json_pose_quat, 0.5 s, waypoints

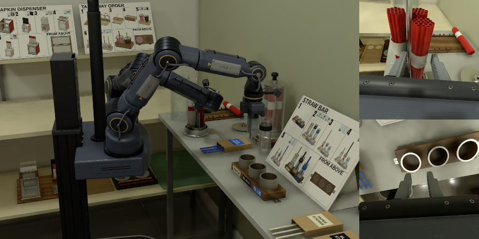R 522 -359 179, 0 0 -100, 4 -100 0, 30. L 427 92 148, -1 94 -34, 100 1 0, 46. Base. Camera 14 -1926 799, 14 93 -33, 99 -15 0
{"right": {"position": [0.522, -0.359, 0.179], "rotation": [0.000, 1.000, 0.020, 0.002], "gripper": 0.030}, "left": {"position": [0.427, 0.092, 0.148], "rotation": [0.409, -0.574, -0.583, -0.404], "gripper": 0.046}, "base": [0.000, 0.000, 0.000]}

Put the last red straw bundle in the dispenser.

{"right": {"rotation": [0.001, 1.000, 0.020, 0.002]}, "left": {"position": [0.451, 0.047, 0.174], "rotation": [0.351, -0.602, -0.627, -0.348]}}
